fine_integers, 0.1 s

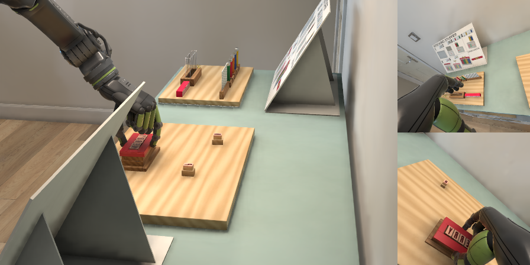R 343 -405 62, 1 -2 -100, 87 -50 2, 30, tips 15 16 124, 15 76 125, 6 45 62, -10 42 56, -22 42 51. L 425 -37 312, 0 0 -100, -100 0 0, 96, tips 15 12 123, 21 -106 124, 4 -106 125, -13 -107 122, -28 -104 102. Base. Camera 1 -1629 530, 34 88 -34, 93 -36 0
34279,-40472,6150,27059,15602,14,2976,1473,1561,12418,1478,7577,12517,632,4498,6243,-984,4202,5613,-2191,4160,5113,42523,-3676,31214,22228,-22193,-45,9600,1504,1199,12309,2109,-10566,12423,398,-10620,12530,-1254,-10688,12155,-2815,-10438,10222,0,0,0

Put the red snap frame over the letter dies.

34310,-40488,5806,27064,15614,11,1425,1514,2789,12252,1610,6388,12326,632,4500,6235,-1000,4142,5630,-2156,4161,5105,42504,-3679,31219,22223,-22188,-44,9600,1504,1197,12309,2109,-10566,12423,398,-10620,12529,-1254,-10688,12155,-2815,-10438,10222,0,4,2
